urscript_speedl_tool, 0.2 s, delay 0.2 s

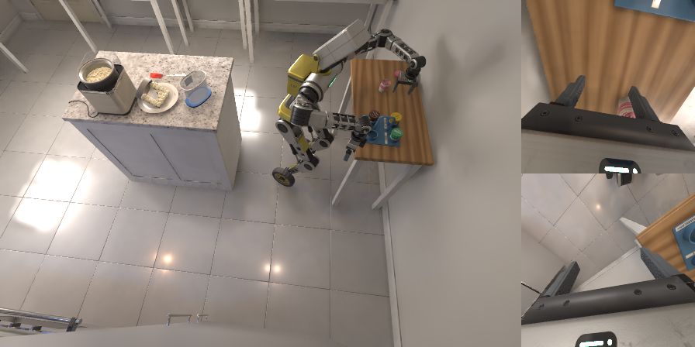R 415 1192 742, 0 100 0, 56 0 83, 110. L 802 1264 1198, 0 100 -1, -97 0 24, 78. Base. Camera 2204, -3 89 46, 100 4 0

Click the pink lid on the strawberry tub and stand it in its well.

speedl(in_tool([0.000, 0.000, 0.000, 0.00, 0.00, 0.00]), a=5) # right
rq_move(0) # right
speedl(in_tool([-0.250, -0.019, 0.022, 0.00, 0.00, 0.00]), a=5) # left
rq_move(71) # left
set_base([0.000, 0.000, 0.00])
